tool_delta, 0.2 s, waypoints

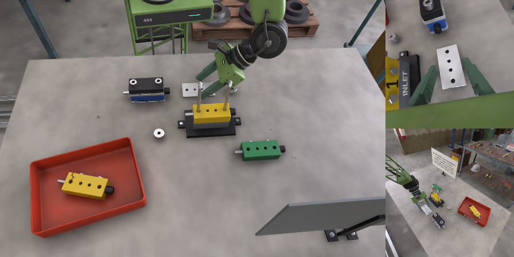R 40 621 536, -67 74 -6, -9 0 100, 60. Base. Camera 638, 3 85 53, 100 -3 0

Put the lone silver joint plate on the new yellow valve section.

R497500504500500500500 B500500500
